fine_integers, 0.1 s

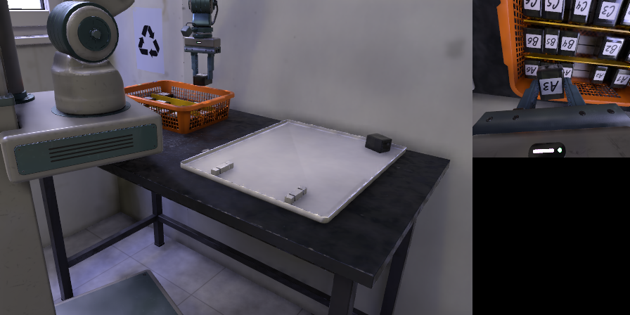R 493 251 147, 0 0 -100, -51 86 -1, 44. Base. Camera -158 -853 379, 54 75 -38, 82 -58 3
49308,25062,14711,-8314,30265,-92,4444,0,0,0

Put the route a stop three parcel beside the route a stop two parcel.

47910,31721,13798,-6308,30704,20,4047,-1,0,-2
